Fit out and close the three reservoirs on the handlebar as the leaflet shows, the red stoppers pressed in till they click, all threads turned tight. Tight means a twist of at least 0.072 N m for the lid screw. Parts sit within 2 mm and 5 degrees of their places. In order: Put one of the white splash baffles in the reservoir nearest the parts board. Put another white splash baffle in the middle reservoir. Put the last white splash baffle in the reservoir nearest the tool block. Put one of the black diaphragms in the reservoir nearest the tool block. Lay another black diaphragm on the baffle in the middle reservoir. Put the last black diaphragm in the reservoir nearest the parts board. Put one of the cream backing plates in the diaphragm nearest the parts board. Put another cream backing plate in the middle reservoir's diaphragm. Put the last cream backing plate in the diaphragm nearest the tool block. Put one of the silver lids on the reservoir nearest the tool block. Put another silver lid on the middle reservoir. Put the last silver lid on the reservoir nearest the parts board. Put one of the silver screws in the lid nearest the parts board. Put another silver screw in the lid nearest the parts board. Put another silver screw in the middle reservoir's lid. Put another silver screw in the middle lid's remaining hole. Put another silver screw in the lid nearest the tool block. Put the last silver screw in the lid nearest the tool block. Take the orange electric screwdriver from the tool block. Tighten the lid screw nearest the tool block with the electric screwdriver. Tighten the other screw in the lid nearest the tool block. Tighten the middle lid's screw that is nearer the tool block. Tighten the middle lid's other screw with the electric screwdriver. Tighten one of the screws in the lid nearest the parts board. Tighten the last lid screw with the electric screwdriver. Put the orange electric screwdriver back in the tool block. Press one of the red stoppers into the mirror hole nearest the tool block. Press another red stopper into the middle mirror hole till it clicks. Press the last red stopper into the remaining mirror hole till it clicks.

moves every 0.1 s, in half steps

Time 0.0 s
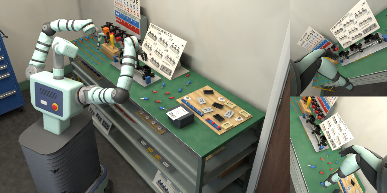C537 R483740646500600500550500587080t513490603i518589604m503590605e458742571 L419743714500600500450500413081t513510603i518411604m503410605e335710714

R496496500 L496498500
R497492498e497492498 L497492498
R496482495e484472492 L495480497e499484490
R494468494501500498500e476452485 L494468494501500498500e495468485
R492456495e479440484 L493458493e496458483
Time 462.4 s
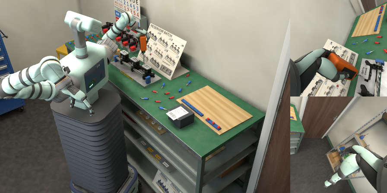C537 R430695487500600500588500453080t513490603i518589604m503590605e347685515 L487749732500600499400500492036t517486604i522437605m506439605e414758741

L499498498
L499500498
L500500500
L500500500t502457481m498519492
L500502500
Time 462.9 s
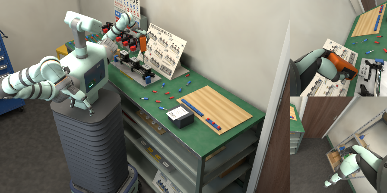C537 R430695487500600500588500453080t513490603i518589604m503590605e347685515 L486750732500600499400500492036t517486604i521436605m505439605e414759741

L501502497
L501504497
L500508500
L501508502
hold
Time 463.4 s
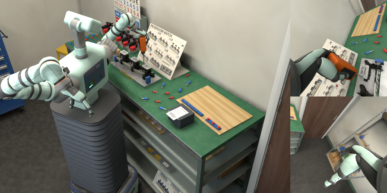C537 R429695486500600500588500453080t513490603i518589604m503590605e347685515 L486751732501600500400500492036t517486604i521436605m505439605e414760740

L502508503t501457481
hold
hold
hold
hold
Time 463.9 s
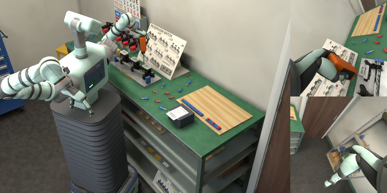C537 R429695486500600500588500453080t513490603i518589604m503590605e347685515 L486751732500600500400500492036t514486604i521437605m505439605e414760740

hold
hold
hold
L504508502
L504510502
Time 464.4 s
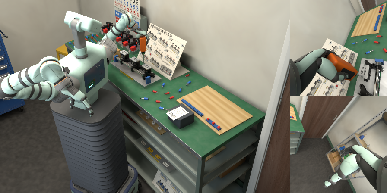C537 R429695486500600500588500453080t513490603i518589604m503590605e347685515 L486751732500600500400500492036t514486604i521437605m505439605e414760740

hold
hold
hold
L504510502
hold
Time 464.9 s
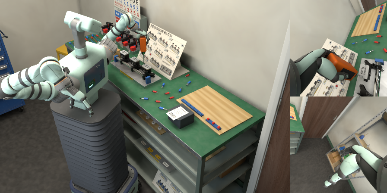C537 R429695486500600500588500453080t513490603i518589604m503590605e347685515 L486751732500600500400500492036t514486604i521437605m505439605e414760740

hold
hold
hold
hold
Lm500519494
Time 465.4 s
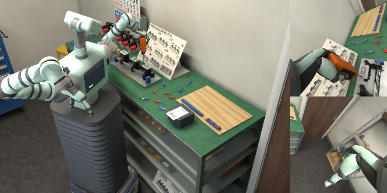C537 R429695486500600500588500453080t513490603i518589604m503590605e347685515 L486751732500600500400500492036t514486604i521437605m505439605e414760740

hold
hold
hold
L501510502
hold
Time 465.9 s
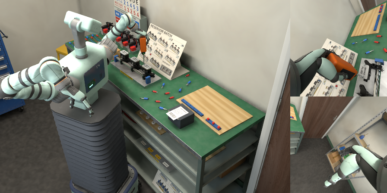C537 R429695486500600500588500453080t513490603i518589604m503590605e347685515 L486752731501600500400500492036t513485604i521437605m506438606e414760740

hold
hold
L504508502t506458481m499520492
L504508502
Lt499457481i497524493m500516494
